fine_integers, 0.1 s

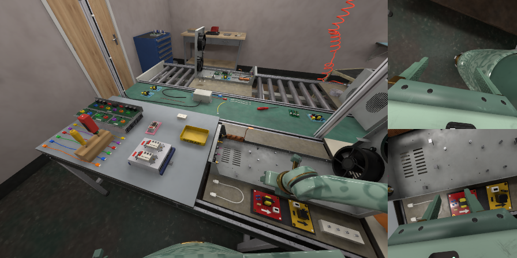R 332 -329 939, 40 -14 -91, -34 -94 -1, 56. L 111 325 674, 37 -11 -92, -26 -97 1, 110. Base. Head -2 45. Camera 119 -3 1470, 71 -2 -71, -3 -100 0
33194,-32922,93854,29572,-5138,6573,5626,11118,32530,67372,29989,-3919,5915,11000,0,0,0,-342,7844

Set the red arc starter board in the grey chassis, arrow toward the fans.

30734,-33422,90661,29557,-5206,6561,5626,11119,32528,67368,29988,-3917,5914,11000,3,-24,4,-345,7844
